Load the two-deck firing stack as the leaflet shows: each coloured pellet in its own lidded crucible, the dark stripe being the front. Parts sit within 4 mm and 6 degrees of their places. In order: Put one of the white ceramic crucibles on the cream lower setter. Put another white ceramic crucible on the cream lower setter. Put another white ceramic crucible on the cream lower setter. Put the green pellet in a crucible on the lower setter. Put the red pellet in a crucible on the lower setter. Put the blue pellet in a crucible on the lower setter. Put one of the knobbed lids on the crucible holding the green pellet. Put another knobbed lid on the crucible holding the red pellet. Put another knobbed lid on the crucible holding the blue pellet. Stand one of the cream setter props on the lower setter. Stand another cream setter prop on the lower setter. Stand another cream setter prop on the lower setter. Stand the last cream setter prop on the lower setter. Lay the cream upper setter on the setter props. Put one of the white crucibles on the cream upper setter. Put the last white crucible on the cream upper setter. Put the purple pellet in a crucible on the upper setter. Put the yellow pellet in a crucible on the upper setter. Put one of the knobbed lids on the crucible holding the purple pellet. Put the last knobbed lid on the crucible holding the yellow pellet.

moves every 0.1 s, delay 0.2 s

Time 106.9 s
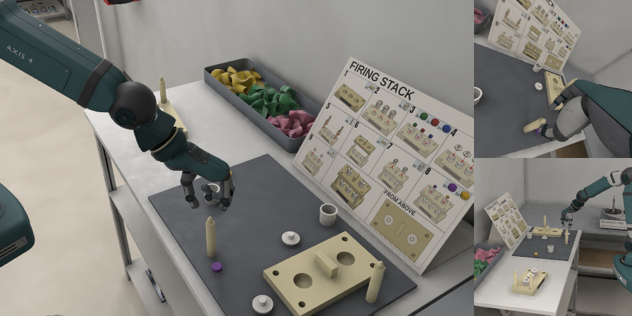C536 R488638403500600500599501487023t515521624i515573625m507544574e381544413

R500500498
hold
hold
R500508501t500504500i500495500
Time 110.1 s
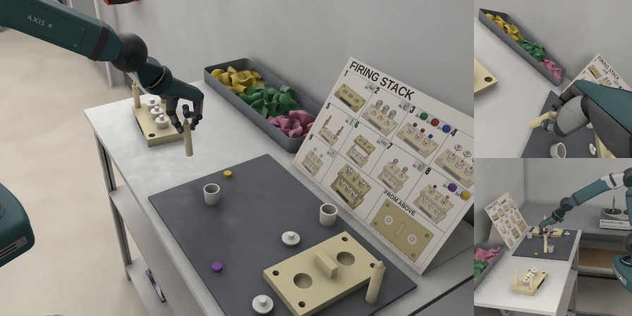C536 R470636476500600499588500548006t516530624i516559625m507544563e376544422

R484500562501487500500
R484502561501488500500
R484505557501489501500
R488511544500492500500
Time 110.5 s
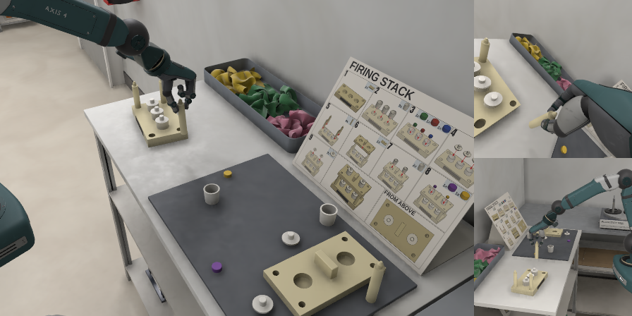C536 R464636500500600500578500563006t516530624i516559625m507544563e381546429

R491515529501495500500
R495511515501498500500
R497504506
hold
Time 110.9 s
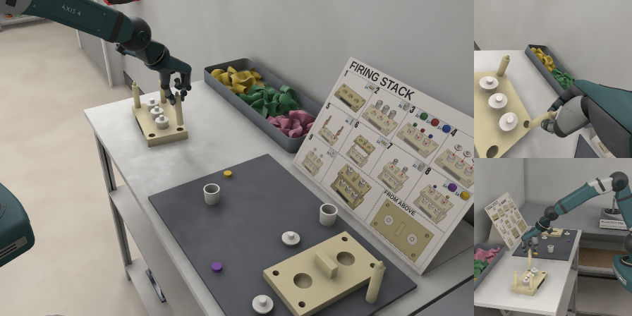C536 R461640512500600500573500569006t516530624i516559625m507544563e385548435

hold
R500506500
R499511500
R499515500
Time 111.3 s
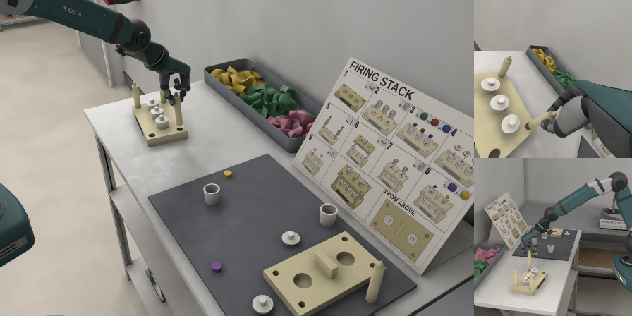C536 R460640513500600500572500569006t516530624i516559625m507544563e385548436

R500514500
R500513500
R500510500
R500505500
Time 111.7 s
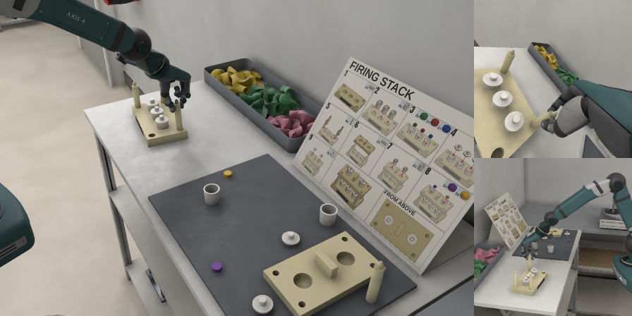C536 R460646513500600500572500569006t516530624i516559625m507544563e387549437

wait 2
R500501500t501508498i501493498m500501499
Rt500503499i500498499m500500499
Rt500499500i500501500m500499500
R500499499t500497500i500503500m500499501
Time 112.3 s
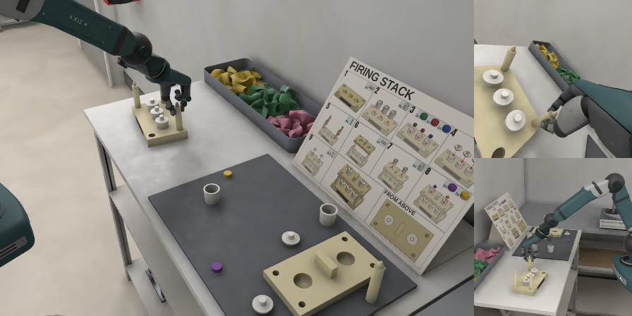C536 R460648513500600500572500569007t516530624i516559625m507545563e388549438

R501487498t500495500i500505500
R504473494500502500500t500489500i500513500m500500502
R512464483501506501500t500492500m499499507
R521464471502511501500t500495500i500508500m499500506
R529471461503514501500m499500506
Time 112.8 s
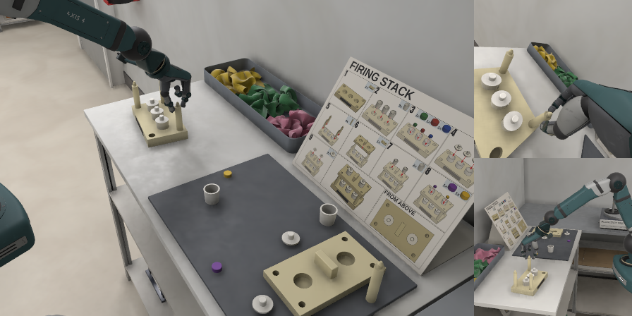C536 R461643512500600500573500568014t515525624i516565625m507544564e386548436

R533479455503516501500m500500505
R534487452503517501500m500500504
R535492451503517501500t500501500
R536495450503518501500
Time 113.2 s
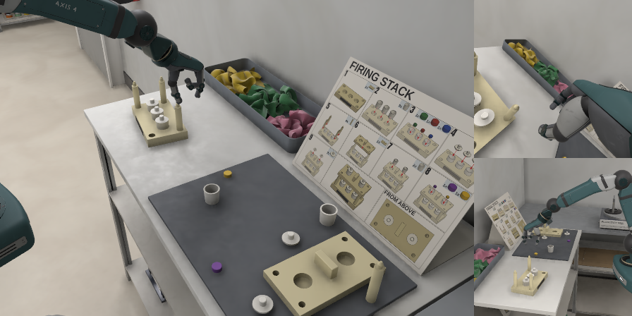C536 R471631498499600505585499553023t515520624i516573625m506543571e383546429

R537498449504518501500m500500501
R536500448504517500500
R536502448503517500500
R536503448503517500500
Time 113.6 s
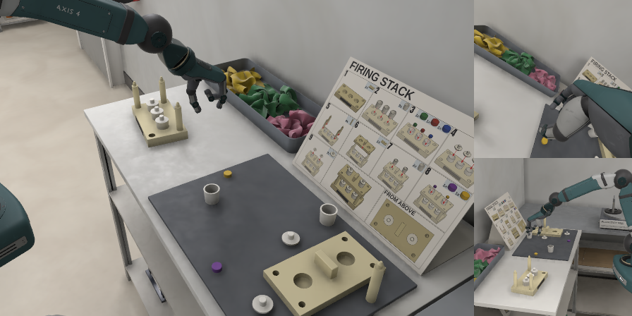C536 R487628477499599511596498528022t515521624i516573625m506543574e386546425

R536503448504517500500
R536503448504516500500
R535503448503516499500
R535504449504515499500
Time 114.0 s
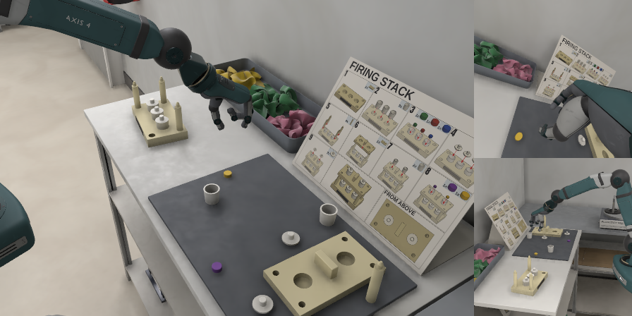C536 R500629459501599516600498507022t515521624i516573625m506543574e391547423

R535504449504515499500
R535504449504515499500
R535503448504514499500
R535503449503514498500
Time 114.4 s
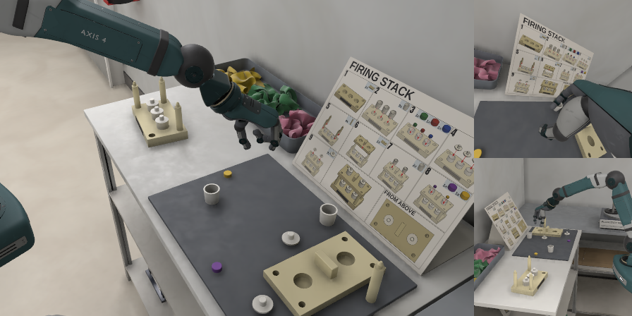C536 R514630440505598521599498485022t515521624i516573625m506543574e399551420

R535504449504513498500
R534504449504513498500
R534503449504513498500
R534504449504512498500
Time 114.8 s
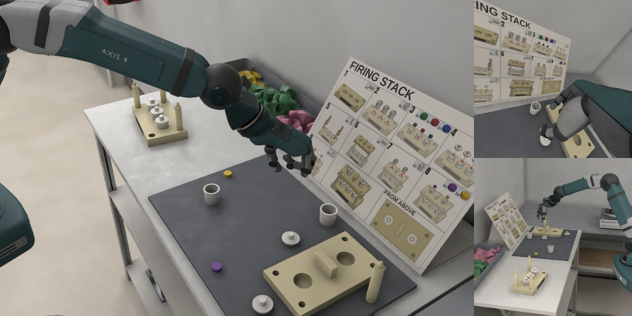C536 R528631420511596525594498465022t515521624i516573625m506543574e410556415

R534504450504512498500
R534504450504512498500
R534504450503511497500
R534506451503510497500
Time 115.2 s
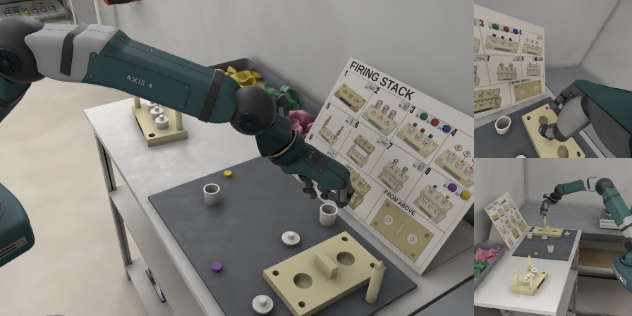C536 R544632398518594528585499447022t515521624i516573625m506543574e424568406

R532509454503510497500
R524514465503508498500
R515517477502505498500
R507512489
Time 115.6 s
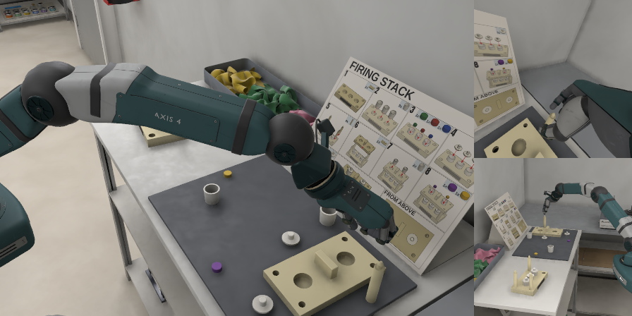C536 R558634379525592530576500435022t515521624i516573625m506543574e435584399

hold
hold
R500500500500500500500
R500500500
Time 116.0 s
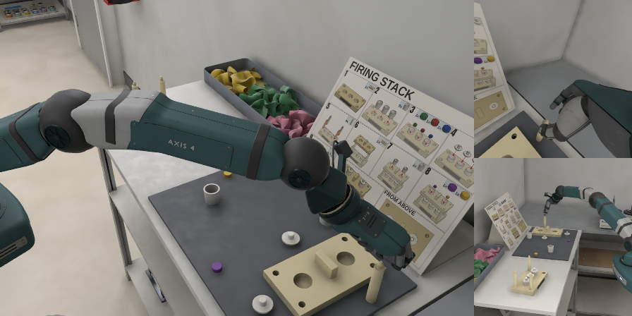C536 R561638375527592530574500433022t515521624i516573625m506543574e437588397

hold
R500501500t500504500i500496500
R499507500
R498514501
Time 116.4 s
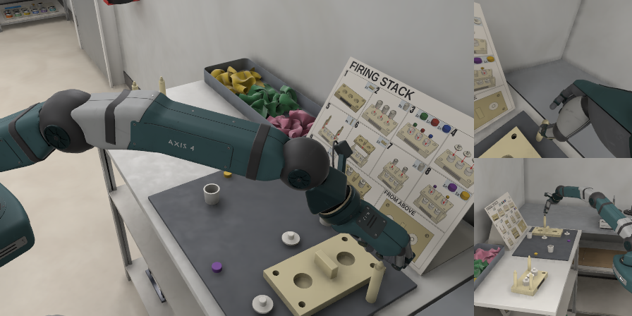C536 R561638375527592530574500433022t515521624i516573625m506543574e437588397

R498519501t499503500i499496500
R499520501t499503500
R500517500t500503500i500496500
R500512500t500503500i500496500
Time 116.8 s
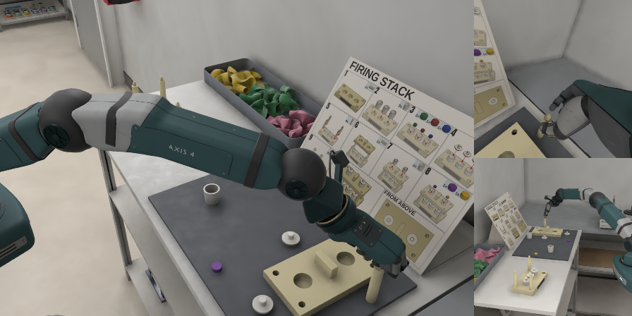C536 R560646375527592530574500433014t515526624i515568625m506543574e437588397

Rt500503500i500496500
Rt500503500i500496500
Rt500504500i500496500
Ri500495500
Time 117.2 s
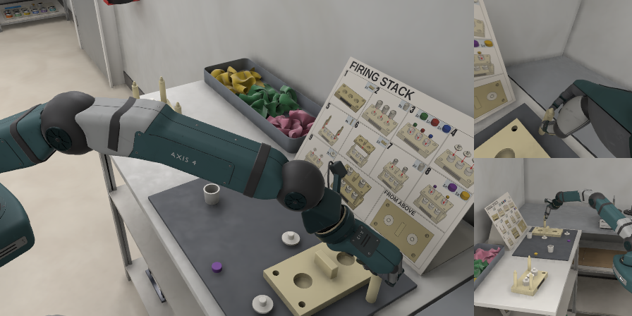C536 R560649375527592530574500433009t515529624i515564625m506543574e437589397

Rt500503500i500495500
R499498500t500501500i500498500
R498488502t501505498i501495498m500500499
R495476506500499500500t501509497i502492497m500500497
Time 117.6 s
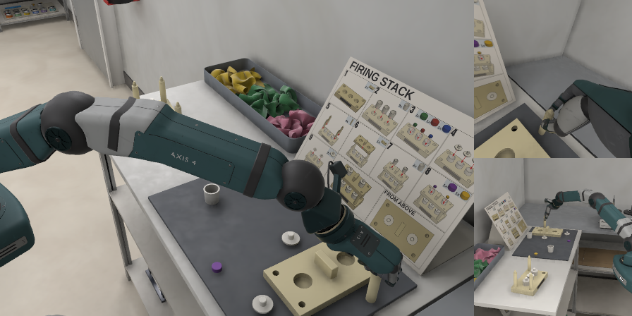C536 R560648375527592530574500433006t515531624i515561626m506543574e437589397

R485468517500498500500t501510497i502491497
R475469527500497500500t501510497i501491497m500500497
R468474535500496500500m500500497
R465483539500495501500m500500497
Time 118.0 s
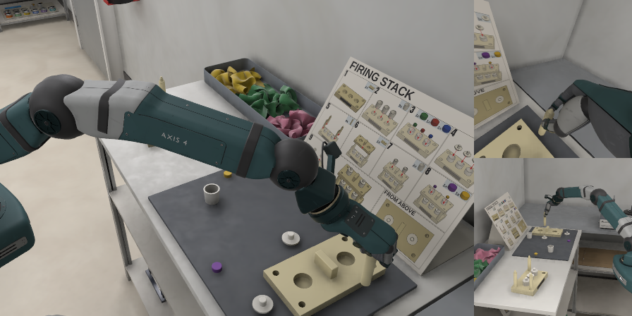C536 R556639380526592530576500434005t515532624i516560625m506543572e434583399

R463491541500494501500t501509498m500500497
R463495542500494501500
R463497542500494501500m500500497
R463499543500494501500
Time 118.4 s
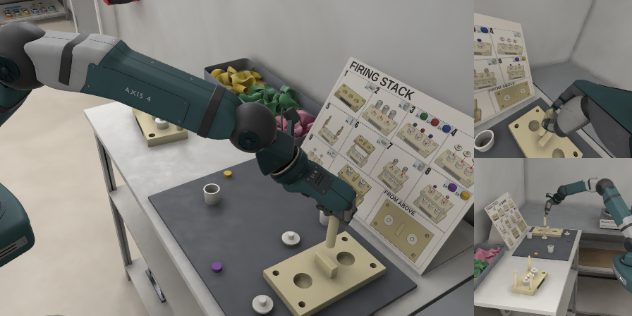C536 R539632397524592532581499441005t515532624i516560625m506544568e417562408

R463501543500494501500
R463501544500493501500m500500497
R463501543500493501500
R463501543500492501500
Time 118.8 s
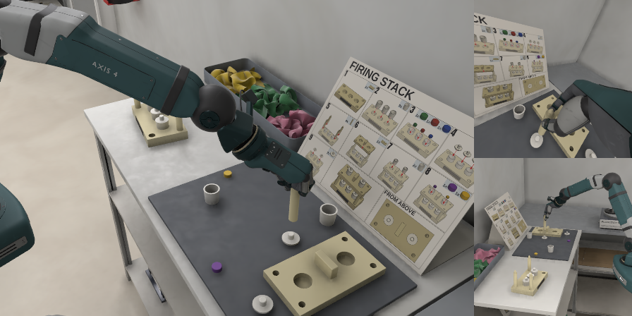C536 R526632412522592534585499447005t515532624i516560625m506544566e407555412

R463501544500492501500m500501498
R463501544501492500500
R463502544501491500500
R463502544500491501500
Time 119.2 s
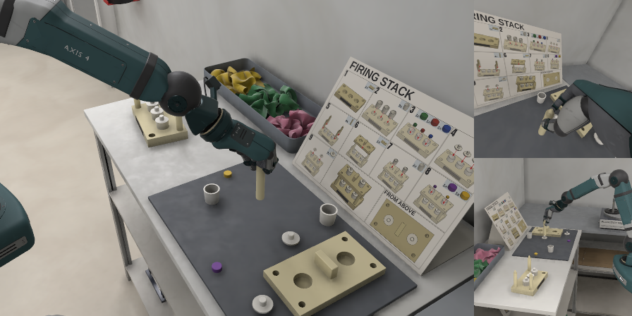C536 R510633429518592536590499457005t515532624i516560625m506544563e395549416

R463501545500490501500
R463501545500490501500
R463501545500489501500
R463501545500489501500
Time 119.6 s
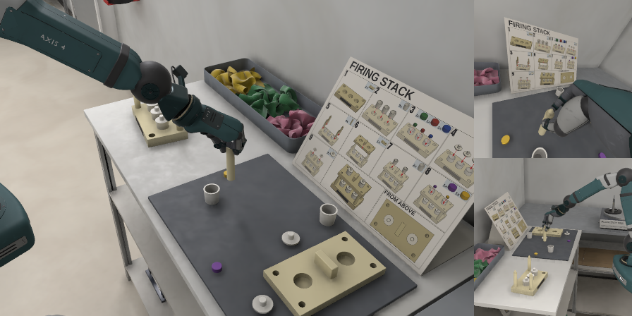C536 R493634448512592538596499471005t515532624i516560625m506545563e382545419

R463501545500489500500
R462501545501488500500
R462501545500488501500
R462501546500487501500
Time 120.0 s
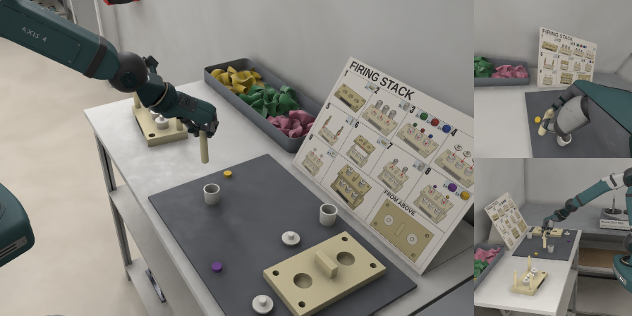C536 R477634465506592539599499487005t515532624i516560625m506545563e373543419

R463501546500487500500
R462501546501487500500
R462500546501487501500
R461501546500486501500
